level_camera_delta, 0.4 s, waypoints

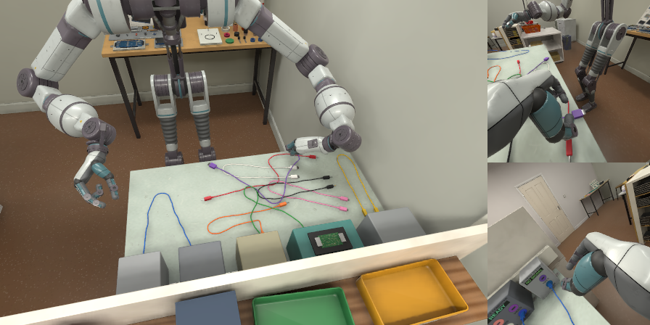R -407 782 498, 66 44 -62, -68 -1 -73, 12, tips 22 35 153, 23 80 155, 8 55 93. L 282 909 851, -5 89 46, 99 0 10, 17, tips 24 -32 133, 26 -84 135, 9 -55 93. Base. Camera 943, 3 76 65, 100 -4 0

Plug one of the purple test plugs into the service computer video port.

R500500500500500500501t500499501i500501500m500500500 L496526520500499500501t500500500i500500500m500500499 B500500500
